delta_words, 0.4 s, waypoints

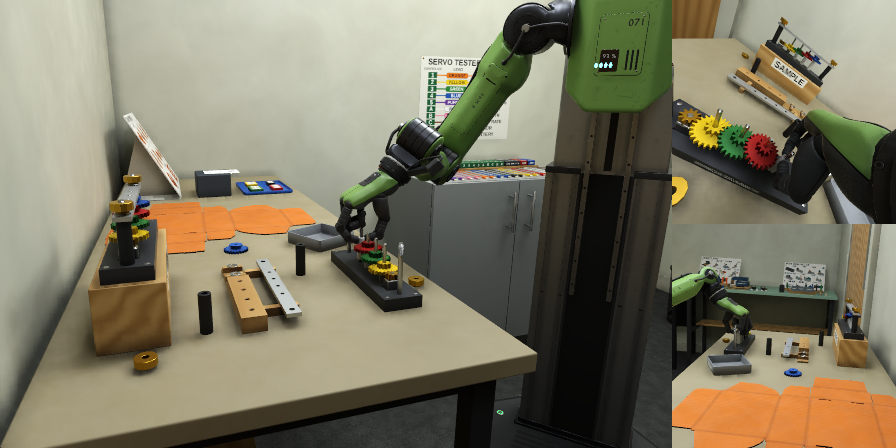R 45 259 875, -7 100 -1, -97 -7 -25, 2, tips 18 34 106, 19 56 108, 7 45 63, -10 43 56. Base. Camera 312, 0 24 97, 100 0 0

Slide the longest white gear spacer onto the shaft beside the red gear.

R right 0 tipaway 0 close 1t500499500i500499500m500499501r500499500 B500500500
